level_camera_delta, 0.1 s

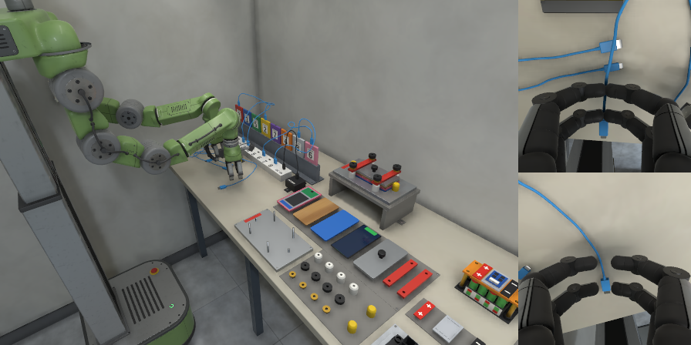R -139 710 1089, 0 100 -1, 23 -1 -97, 15, tips 19 -15 130, 18 15 131, -18 15 130, -18 -15 130. L -226 695 1218, 0 100 0, 63 -1 -78, 0, tips 18 7 131, 18 -6 131, -18 -8 131, -18 7 131. Base. Camera 1557, -3 54 84, 100 5 0

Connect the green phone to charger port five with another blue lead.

R499501510501500500501t500500500i500500500m500500500r500500500 L499499507501500500500t500493496i500513492m500514491r500486491 B500500500
